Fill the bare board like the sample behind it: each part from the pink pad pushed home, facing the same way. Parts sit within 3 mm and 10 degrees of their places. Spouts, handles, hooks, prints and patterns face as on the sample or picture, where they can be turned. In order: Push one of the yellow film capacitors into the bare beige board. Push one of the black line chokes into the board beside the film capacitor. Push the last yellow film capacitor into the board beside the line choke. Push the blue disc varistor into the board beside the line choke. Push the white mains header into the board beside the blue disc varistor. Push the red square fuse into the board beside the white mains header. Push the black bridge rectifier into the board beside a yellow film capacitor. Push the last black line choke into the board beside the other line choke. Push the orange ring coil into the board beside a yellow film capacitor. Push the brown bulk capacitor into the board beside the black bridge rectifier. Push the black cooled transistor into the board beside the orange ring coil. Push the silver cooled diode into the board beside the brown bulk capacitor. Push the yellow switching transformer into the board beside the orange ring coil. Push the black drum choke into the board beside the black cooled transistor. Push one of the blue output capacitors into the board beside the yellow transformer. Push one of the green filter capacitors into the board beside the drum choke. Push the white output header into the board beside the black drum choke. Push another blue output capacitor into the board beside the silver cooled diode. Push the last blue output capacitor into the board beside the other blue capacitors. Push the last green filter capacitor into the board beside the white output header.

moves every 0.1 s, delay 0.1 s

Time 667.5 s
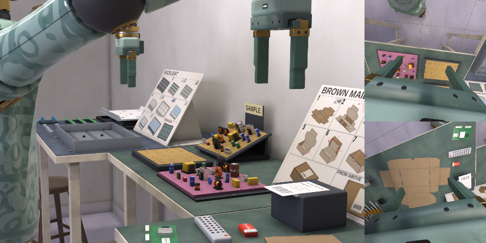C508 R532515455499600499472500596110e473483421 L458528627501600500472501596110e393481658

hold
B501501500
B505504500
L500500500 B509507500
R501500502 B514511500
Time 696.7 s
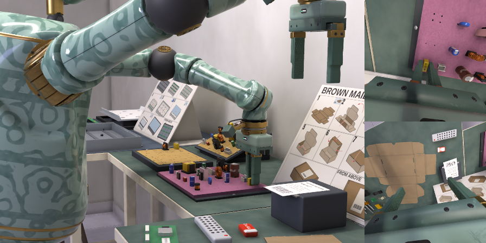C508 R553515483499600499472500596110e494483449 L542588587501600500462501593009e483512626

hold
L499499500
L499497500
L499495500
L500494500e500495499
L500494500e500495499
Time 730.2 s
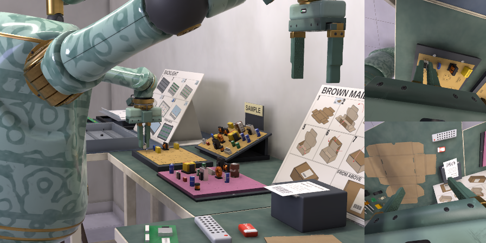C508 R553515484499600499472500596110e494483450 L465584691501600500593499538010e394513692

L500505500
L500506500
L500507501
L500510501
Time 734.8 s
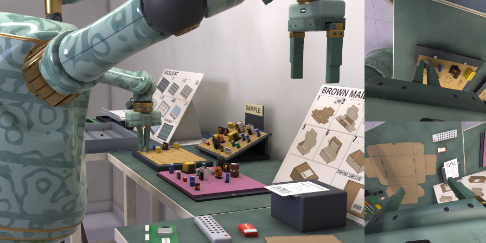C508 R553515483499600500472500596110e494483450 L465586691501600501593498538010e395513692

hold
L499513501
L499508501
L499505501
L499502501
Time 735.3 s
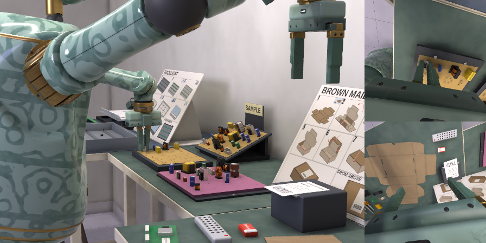C508 R553515483499600499472500596110e494484449 L465586691501600500593499538010e394513692

hold
L500501500500499500510
L500501500500499500506
hold
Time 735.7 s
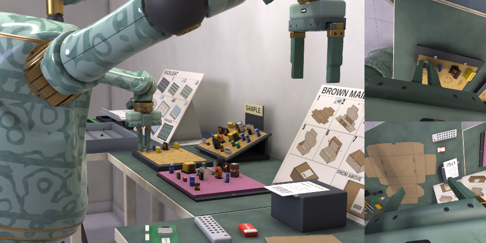C508 R553515483499600499472500596110e494483449 L465586691501600500592499538016e394513692

hold
L499499499
L501497495
L504494487
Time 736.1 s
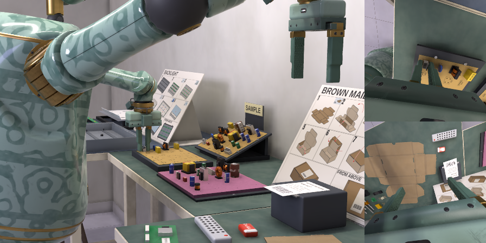C508 R553515484499600499472500596110e494483450 L465586690501600500592499539016e394513692

L509488474500501500500
L513483463e516494503
L516481454
L517483451
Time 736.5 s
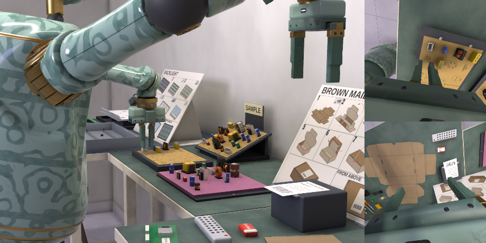C508 R553515483499600499472500596110e494483449 L470580676501600500593499538016e400511693

L518488448
L518493449500501500500
L518497449
L518499448e548491492
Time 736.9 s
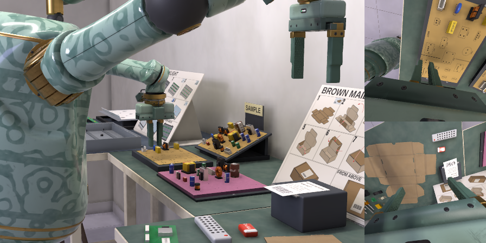C508 R553515484499600499472501596110e494483450 L477576657501600501593499537016e412509693

L518500448
L518499449
L518500449499501500500
L519500448
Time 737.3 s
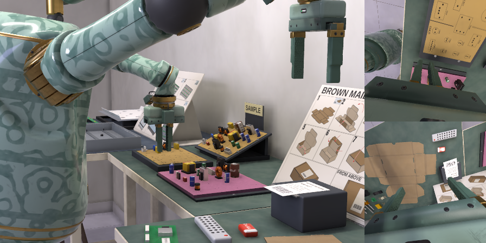C508 R553515484499600499472501596110e494483450 L485576632500600500593500536016e438506685

L519502448
L519504448
L518509449499501499500
L517513451
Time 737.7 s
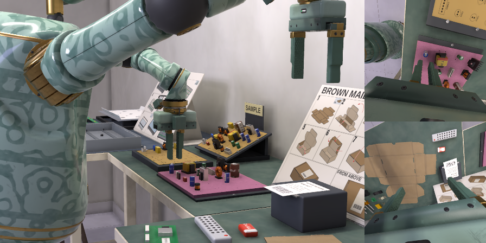C508 R553515483499600499472501596110e494483449 L493578610500600499593500536016e459505672

L515514460
L512513470
L507510483
L502507493
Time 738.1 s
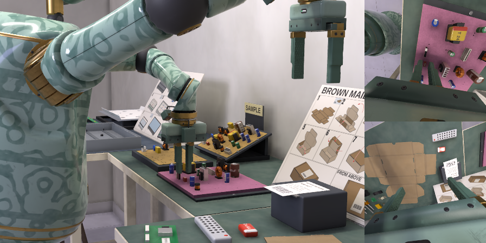C508 R553515483499600499472500596110e494483449 L497583597500600499594501535016e468508662

L501503499
hold
hold
hold
hold
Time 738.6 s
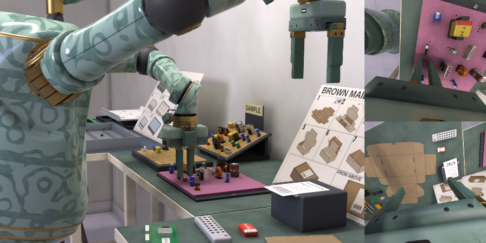C508 R553515483499600499472500596110e494483449 L498585596500600498594500535016e469510661

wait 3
L499502500500499500500
L499505499500498500500
L499507499
L500506499
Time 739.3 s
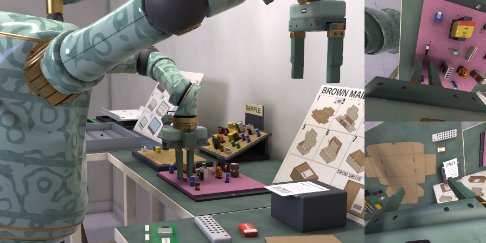C508 R553515483499600499472500596110e494483449 L498587596500600498593500537016e469511660

L500504500
L499502500
hold
hold
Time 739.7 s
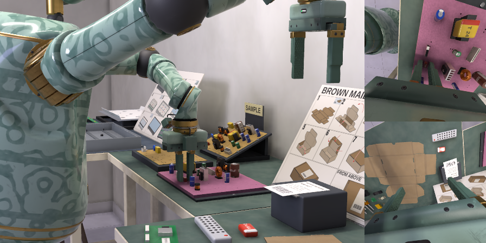C508 R553515483499600499472500596110e494483449 L498588596500600498593500537016e469512660

L500500500500500500484
hold
hold
hold
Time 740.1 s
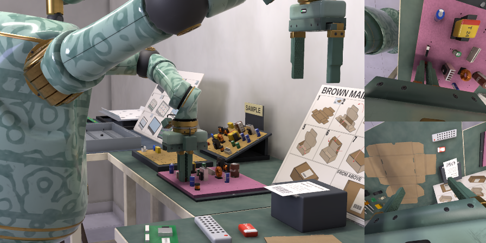C508 R553515483499600499472500596110e494483449 L498588596500600498593500537006e469512660

hold
L499498500
L499495500
L500494500
L500494500
hold
